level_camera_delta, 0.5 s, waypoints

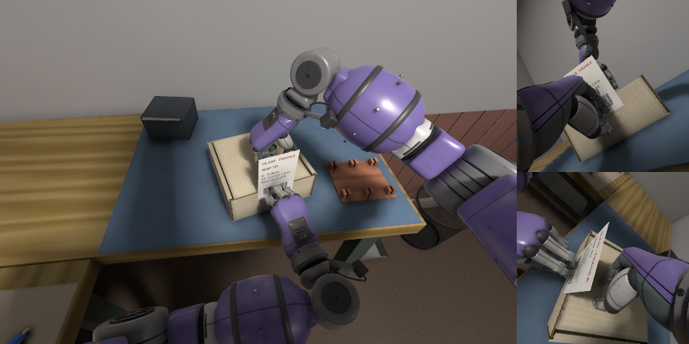R 40 391 378, 22 97 12, -97 24 -11, 14, tips 15 26 124, 15 66 125, 7 43 74, -10 40 66. L 47 436 296, -29 61 73, 23 79 -57, 16, tips 15 -31 124, 24 -63 125, 6 -61 125, -10 -40 66. Base. Camera 494, 0 75 67, 100 0 0

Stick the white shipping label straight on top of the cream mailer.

R499481500495521505486t501513497i501489497m500500497r500500497 L499500501500500500502t500500500i500500500m500495502r500500499 B500500500
